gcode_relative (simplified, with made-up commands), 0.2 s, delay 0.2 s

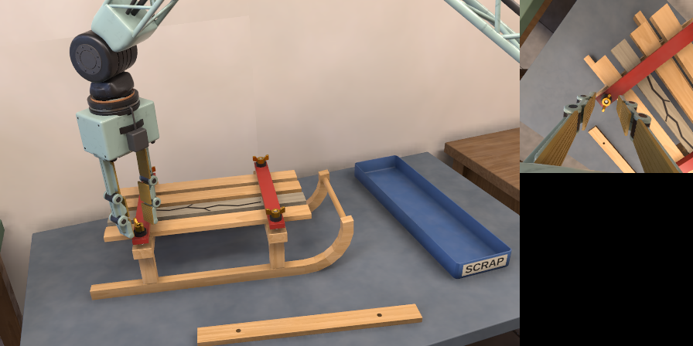R 783 451 197, 0 0 -100, 22 -98 0, 48. Base. Camera -97 773 764, 72 -52 -47, -61 -79 -5

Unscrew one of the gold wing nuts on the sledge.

G91 G1 X0.0 Y0.0 Z0.0 A0.1 B-0.1 C-17.6 S47.8
